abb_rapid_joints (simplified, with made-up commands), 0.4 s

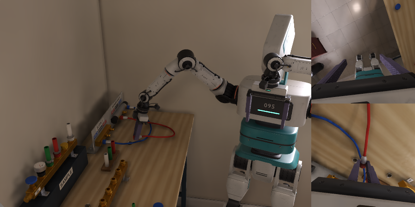R joints 145 29 124 99 31 28 -37, 295 -669 72, 12 -22 -97, 74 67 -7, 23. L joints 143 11 -104 80 141 -99 66, 372 19 368, 0 0 -100, 0 -100 0, 128. Torso joints 360. Camera 1586 178 1010, -79 -44 -43, -47 88 -3
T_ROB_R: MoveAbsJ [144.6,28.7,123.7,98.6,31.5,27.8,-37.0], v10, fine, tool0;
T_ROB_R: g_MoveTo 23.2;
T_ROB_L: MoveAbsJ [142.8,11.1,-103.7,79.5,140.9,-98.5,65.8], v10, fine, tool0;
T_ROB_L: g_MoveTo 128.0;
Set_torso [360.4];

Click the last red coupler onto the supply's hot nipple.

T_ROB_R: MoveAbsJ [139.0,37.9,117.3,81.0,35.7,36.5,-25.8], v300, fine, tool0;
T_ROB_R: g_MoveTo 0.1;
